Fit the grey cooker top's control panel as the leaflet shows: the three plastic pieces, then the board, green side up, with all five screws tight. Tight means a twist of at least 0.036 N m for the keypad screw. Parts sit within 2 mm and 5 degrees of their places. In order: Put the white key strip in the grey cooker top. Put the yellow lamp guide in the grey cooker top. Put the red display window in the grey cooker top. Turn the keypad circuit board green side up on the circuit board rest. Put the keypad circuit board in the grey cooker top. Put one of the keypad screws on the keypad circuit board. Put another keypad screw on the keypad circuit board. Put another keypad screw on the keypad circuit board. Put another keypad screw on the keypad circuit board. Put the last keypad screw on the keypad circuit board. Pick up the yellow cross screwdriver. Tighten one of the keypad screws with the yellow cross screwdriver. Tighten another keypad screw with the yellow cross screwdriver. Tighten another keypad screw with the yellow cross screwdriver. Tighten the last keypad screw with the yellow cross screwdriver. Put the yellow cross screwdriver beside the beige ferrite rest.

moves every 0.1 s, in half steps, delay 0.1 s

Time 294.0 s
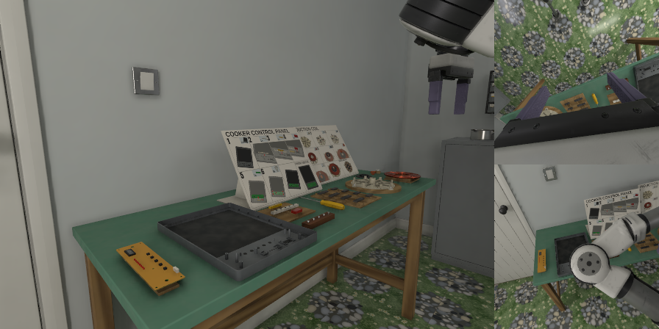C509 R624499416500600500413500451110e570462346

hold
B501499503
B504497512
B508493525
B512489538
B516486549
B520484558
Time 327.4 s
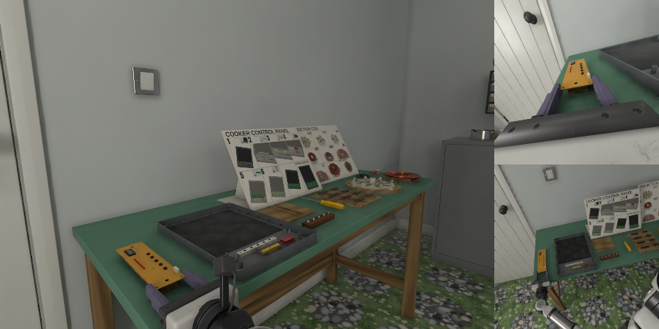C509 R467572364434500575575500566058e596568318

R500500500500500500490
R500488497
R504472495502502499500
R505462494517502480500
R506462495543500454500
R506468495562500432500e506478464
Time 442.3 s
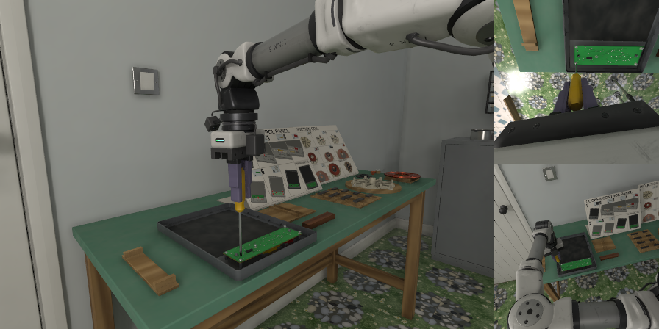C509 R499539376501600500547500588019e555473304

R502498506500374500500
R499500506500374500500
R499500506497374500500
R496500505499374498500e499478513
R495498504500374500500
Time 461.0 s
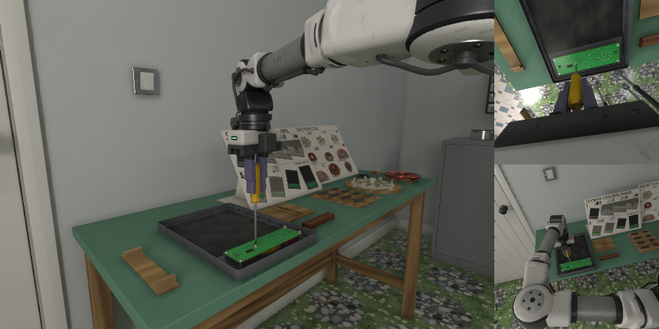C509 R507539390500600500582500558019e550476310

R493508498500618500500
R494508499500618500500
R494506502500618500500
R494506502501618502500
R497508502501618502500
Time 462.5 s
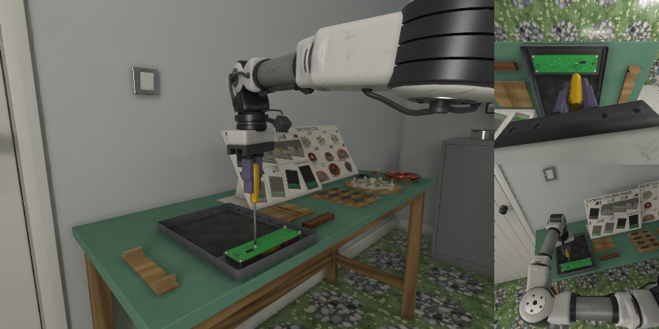C509 R505539392500600499441499419019e548485312

R500500500
R502494499500492500500
R500492497500450500500
R498494494500406500500
R498500494499380498500
R499502496499376498500
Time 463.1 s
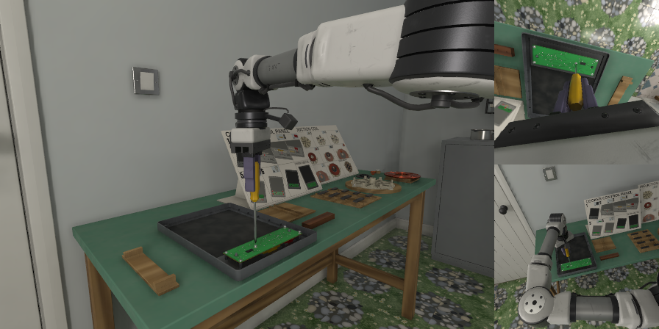C509 R505538391500600499471499404019e548483311

R499500496500376500500e505492494
R501498494500374500500
R504498495500374500500
R505500496500374500500
R506500498500376500500
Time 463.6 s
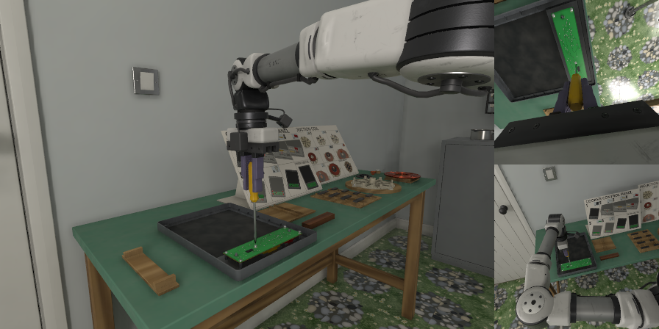C509 R505538390500600499573499432019e549480311

R504500499500374500500e503490498
R504500499499374498500
R506500501499374498500
R504500502500374500500
R505500504500374500500
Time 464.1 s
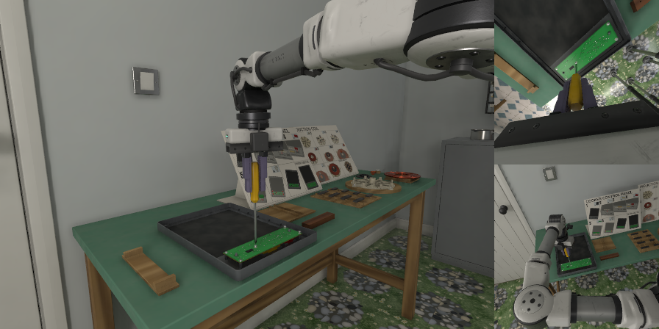C509 R507538390501600500593499536019e550476310

R504500505500374500500
R504500505500376500500
R502500506500376500500e502480506
R501500504499374498500
R499500506499374498500
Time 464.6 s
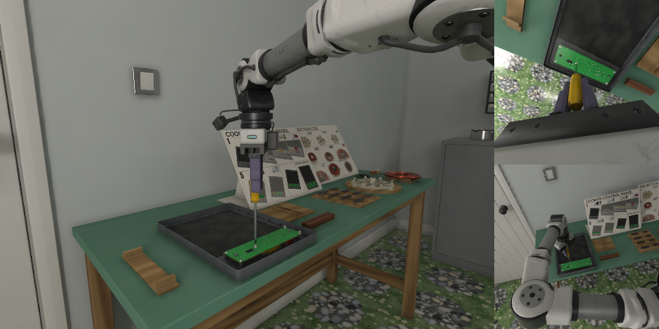C509 R508538391500600500508500600019e551470311

R498500504499374498500
R496500505500374500500e501478512
R495500504498382501500
R498504504500424500500
R500510500500478500500
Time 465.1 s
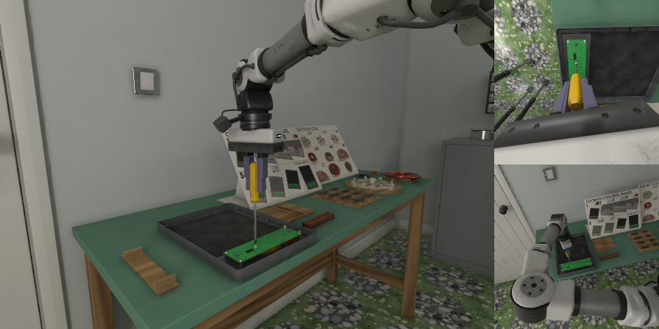C509 R507538392500600500415500552019e551464314

R502508499500546500500
R502508496500596500500
R502508496500620500500
R502508493500626500500
R501508494501628502500
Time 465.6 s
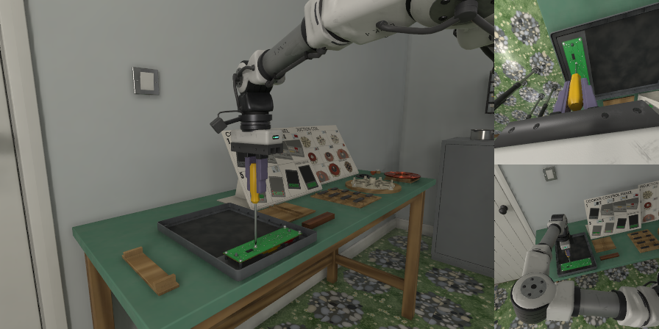C509 R507539392500600500443500582019e551466313

R500508493500628500500
R498508494500628500500
R498508494500628500500
R496508495501628502500
R495508494503628500500
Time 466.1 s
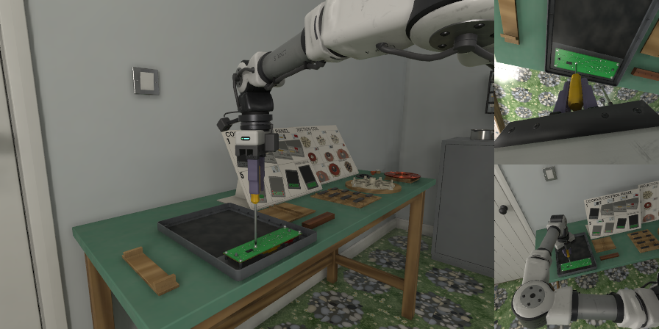C509 R508539391500600499549500587019e550473311

R495508496502628499500
R493506498500628500500
R494506499500628500500
R494508499500628500500
R496506501500628500500
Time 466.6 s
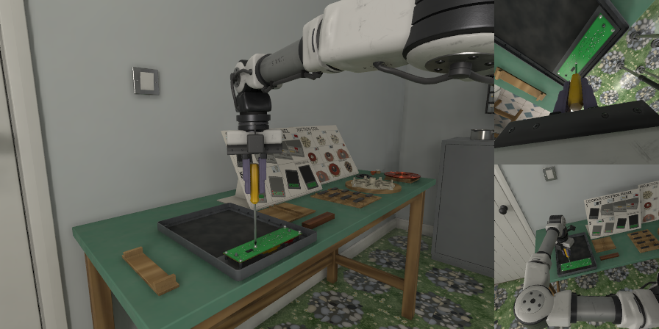C509 R506539390500600500600500494019e550478310

R495506504500628500500
R495508504500628500500
R498508504500628500500
R499508506500628500500
R501508504500628500500
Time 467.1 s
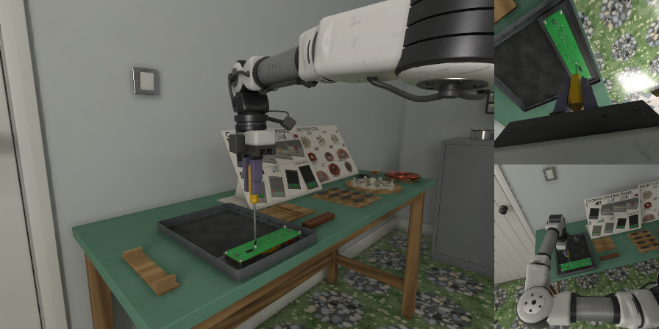C509 R505539391500600500538500407019e548482311

R501508504500628500500
R502508503500620500500
R501508502500580500500
hold
hold
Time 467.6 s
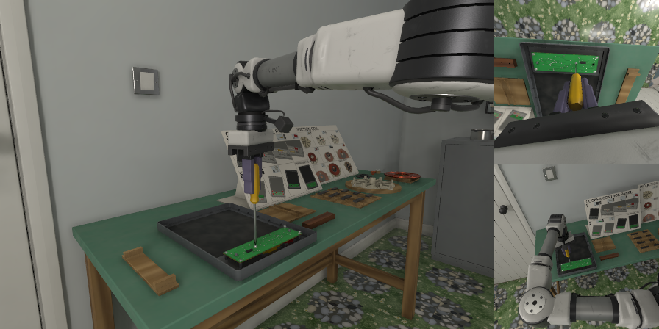C509 R505539392500600500443500418019e548485312

hold
R500500500
R500494500499494498500
R500492497499452498500
R499494496500406500500
R498498494498380501500
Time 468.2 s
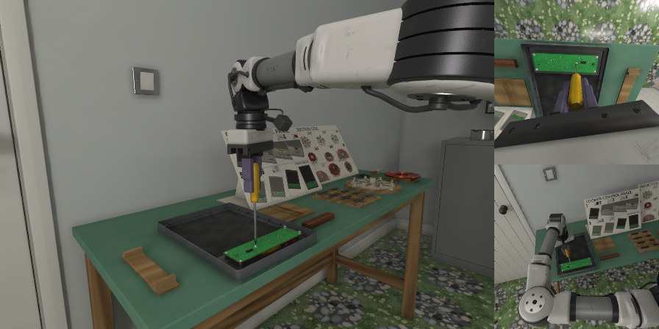C509 R505538392501600500452500412019e548484312

R498500494499376498500
R501500494499374498500
R502500493500374500500e505492494
R504500495500374500500
R503500498500376500500
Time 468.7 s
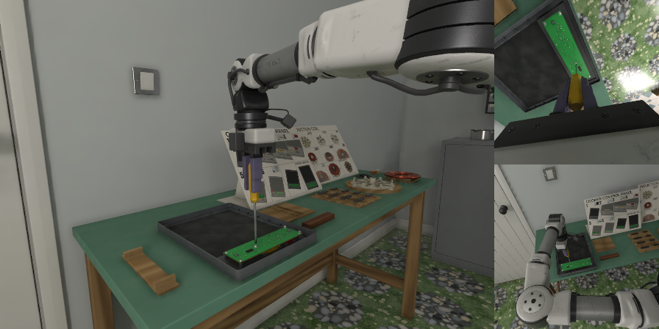C509 R505538390500600499556499417019e549480311

R504500499499376498500
R506500498500374500500
R506500498500374500500
R506500501500374500500
R505500504499374498500e502484503
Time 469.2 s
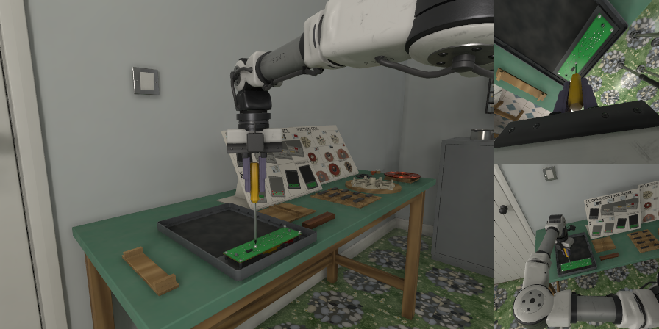C509 R507538390500600500599500514019e550475310

R505500504499374498500
R502500503500374500500
R501498504500374500500
R502498506499374498500
R502500506499376498500e500478510
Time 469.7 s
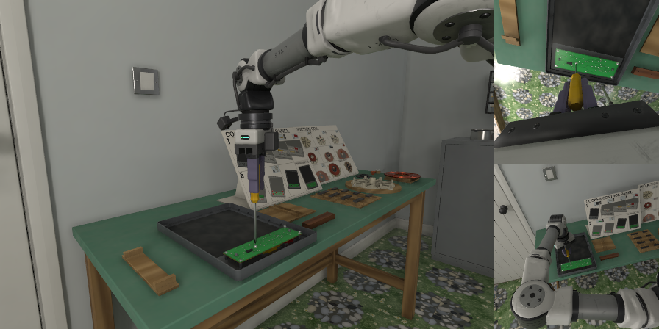C509 R507538391500600500530500595019e551470311

R499500506498376501500
R498500504498374501500
R498500504500374500500e500486510
R496500505500382500500e496512501
R497506502499424498500
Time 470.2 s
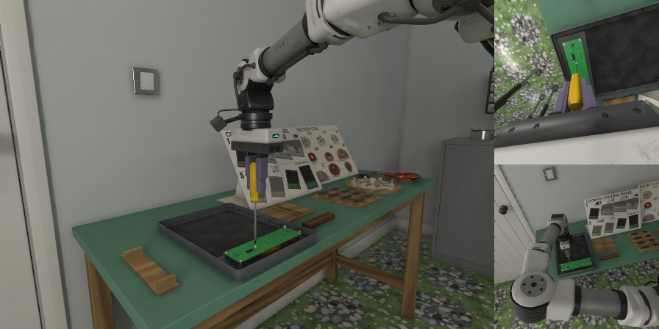C509 R507538392500600500427500569019e552464314

R498510501500478500500
R502510499500544500500
R503506498500596500500
R502506496502622499500
R502506493502626499500
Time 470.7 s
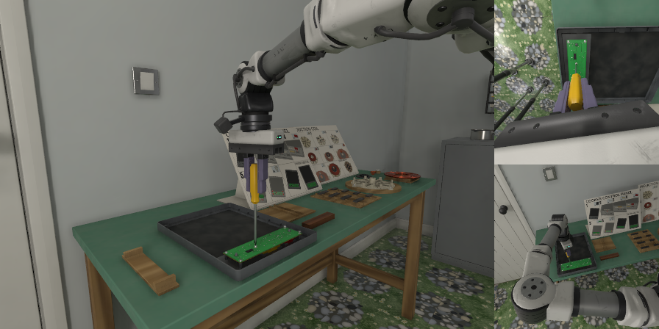C509 R507539392500600499427500568019e550468313

R502506493503628500500
R501506494500628500500
R499506496500628500500
R498506494500628500500e499514496
R498506494502628499500
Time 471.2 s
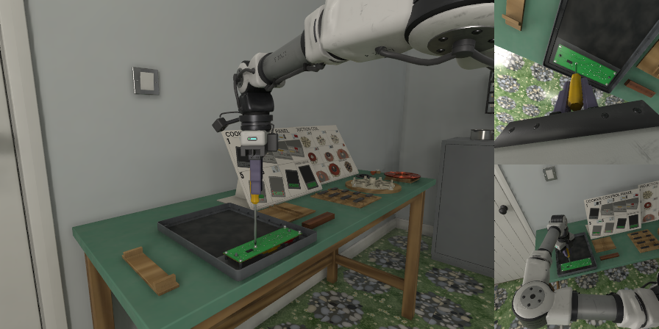C509 R508539391500600499529501596019e550474311

R496506495502628499500
R495506496500628500500
R495506496500628500500
R494506499500628500500
R494506499500628500500
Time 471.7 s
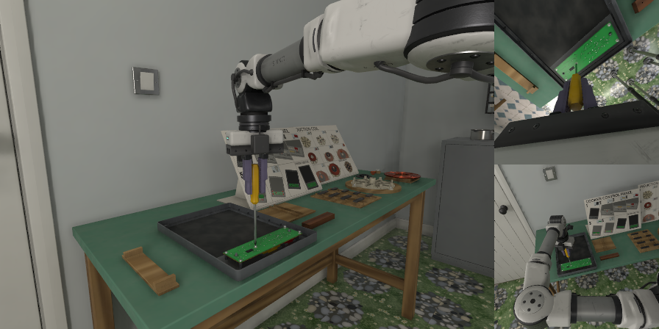C509 R507539390500600500599500515019e550478310

R496506501500626500500
R496506501500626500500
R495506504500628500500
R496506505500628500500
R499506506500628500500
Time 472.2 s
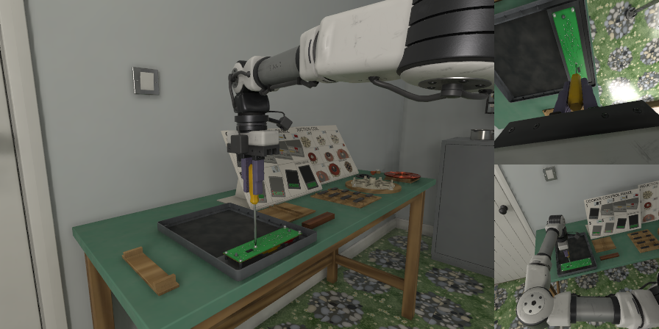C509 R505539391500600500557500418019e549482311

R501506504501628502500
R501506504500628500500
R501506504500620500500
R501506502500578500500
R500506500500532500500
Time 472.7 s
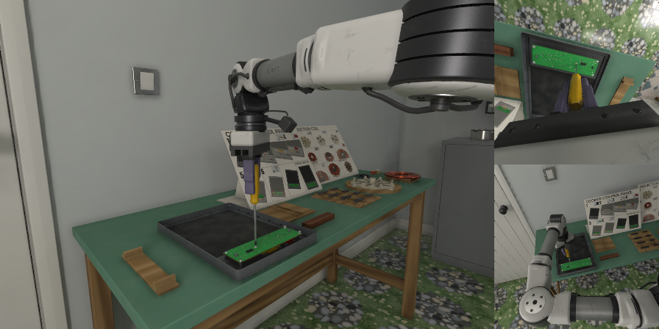C509 R505539392500600499453500412019e548485312

R500506500500508500500
hold
hold
R499500498
R499494498500492500500
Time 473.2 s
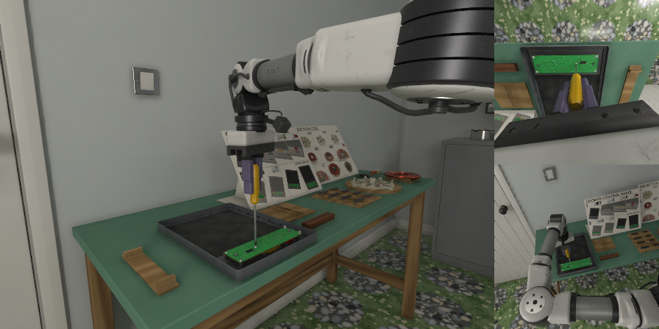C509 R505539392500600499441500419019e547485312

R499492496500450500500
R499494496500406500500
R501498494500380500500
R499500496500376500500
R501500494499374498500
